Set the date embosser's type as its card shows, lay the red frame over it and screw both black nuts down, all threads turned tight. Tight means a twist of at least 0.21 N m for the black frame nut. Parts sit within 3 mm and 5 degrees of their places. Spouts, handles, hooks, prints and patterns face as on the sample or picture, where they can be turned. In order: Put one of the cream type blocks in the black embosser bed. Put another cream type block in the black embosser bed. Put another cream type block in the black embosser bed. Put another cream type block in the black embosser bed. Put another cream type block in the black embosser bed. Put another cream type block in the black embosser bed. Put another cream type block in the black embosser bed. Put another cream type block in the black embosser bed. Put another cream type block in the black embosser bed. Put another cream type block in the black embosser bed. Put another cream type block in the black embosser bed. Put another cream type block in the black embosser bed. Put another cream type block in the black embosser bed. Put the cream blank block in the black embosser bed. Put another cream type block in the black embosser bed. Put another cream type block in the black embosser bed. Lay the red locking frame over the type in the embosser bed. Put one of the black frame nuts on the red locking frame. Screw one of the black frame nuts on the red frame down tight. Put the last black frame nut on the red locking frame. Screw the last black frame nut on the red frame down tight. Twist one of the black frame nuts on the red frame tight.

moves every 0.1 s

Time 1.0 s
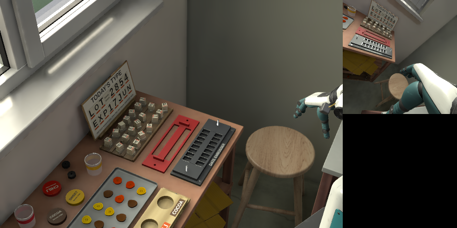C543 R598768529500600500441500581096t515488623i521606624m504606625r487607622l472604602e663732448

R499499499
R499502499
R499509499e502507501
R499515499e503514502
R500519499e505517503
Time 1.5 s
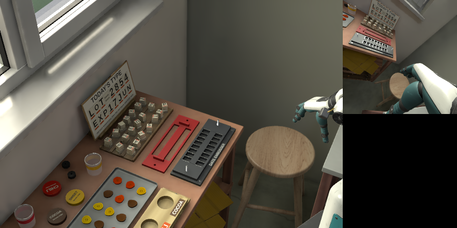C543 R598773528500600500441500581096t515488623i521606624m504606625r487607622l472604602e663735448

R499510500e505509504
R499502500
hold
hold
hold
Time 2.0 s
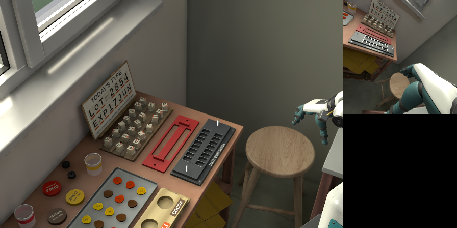C543 R598774529500600500441500581096t515488623i521606624m504606625r487607622l472604602e664738449

hold
hold
B501499504
B503495511
B506491521
B509487531
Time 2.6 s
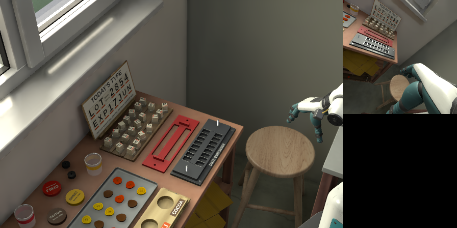C543 R593774531500600500438500578096t515488623i521606624m504606625r487607622l472604602e663738453

B512484540
B515480548
B517477557
B519475563
B521473570
